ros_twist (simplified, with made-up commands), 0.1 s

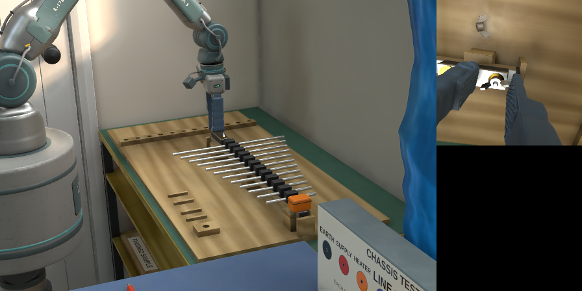R 560 137 93, 0 -1 -100, 3 100 -1, 37. Base. Camera 177 -1748 707, 19 92 -33, 97 -22 -5

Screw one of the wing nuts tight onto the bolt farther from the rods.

twist: {linear: {x: -0.025, y: -0.005, z: 0.005}, angular: {x: -0.05, y: 0.02, z: 1.73}}
gripper: {position: 0.021}
cmd_vel: {linear: {x: 0.000, y: 0.000}, angular: {z: 0.00}}
